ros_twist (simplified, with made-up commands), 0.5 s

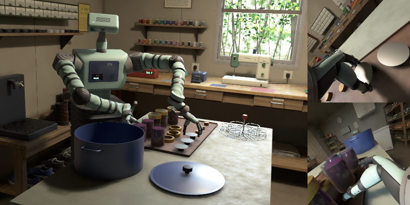R 482 81 43, 80 50 -34, 53 -85 0, 81, tips 13 -9 104, 20 89 104, 5 89 105. L 633 322 34, 0 0 -100, -60 -80 0, 62, tips 13 -1 105, 20 -75 105, 5 -75 105. Base. Camera 2020 -573 571, -88 42 -23, 42 91 5

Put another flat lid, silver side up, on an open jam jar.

right_twist: {linear: {x: 0.101, y: 0.060, z: 0.000}, angular: {x: 0.00, y: 0.00, z: 0.00}}
right_gripper: {position: 0.081}
right_thumb: {thumb_x: 0.000, thumb_y: 0.000, thumb_z: 0.000}
right_index: {index_x: 0.000, index_y: 0.000, index_z: 0.000}
right_middle: {middle_x: 0.000, middle_y: 0.000, middle_z: 0.000}
left_twist: {linear: {x: -0.056, y: -0.118, z: 0.135}, angular: {x: 0.00, y: 0.00, z: 0.01}}
left_gripper: {position: 0.045}
left_thumb: {thumb_x: 0.000, thumb_y: -0.002, thumb_z: 0.000}
left_index: {index_x: 0.000, index_y: 0.003, index_z: 0.000}
left_middle: {middle_x: 0.000, middle_y: 0.004, middle_z: 0.000}
cmd_vel: {linear: {x: 0.000, y: 0.000}, angular: {z: 0.000}}
